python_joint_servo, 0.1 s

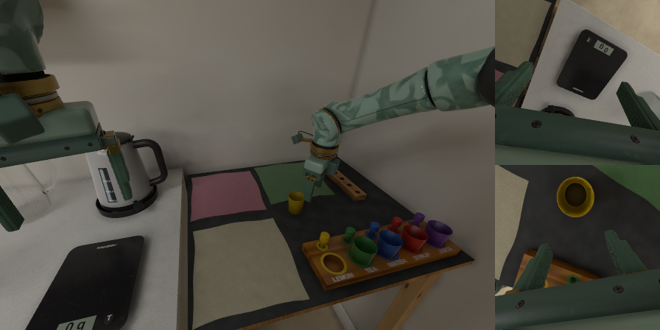R joints -31 135 11 90 -69 65 -34, 506 -443 994, 6 0 -100, 43 -90 2, 70. L joints 134 19 -98 89 -96 116 -150, 453 58 1183, 0 0 -100, 0 100 0, 110. Torso joints 301. Base. Head -28 30. Camera 161 -43 1362, 76 -41 -50, -47 -88 0
right.servo_j([-0.532, 2.349, 0.191, 1.571, -1.206, 1.142, -0.589])
right.gripper.move(0.070)
left.servo_j([2.338, 0.329, -1.716, 1.547, -1.669, 2.025, -2.616])
left.gripper.move(0.110)
torso.move(0.301)
base.move(0.000, 0.000, 0.000)
head.move(-0.488, 0.523)

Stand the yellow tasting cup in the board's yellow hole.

right.servo_j([-0.666, 2.393, 0.287, 1.420, -1.193, 1.237, -0.740])
left.servo_j([2.338, 0.328, -1.716, 1.545, -1.669, 2.025, -2.617])
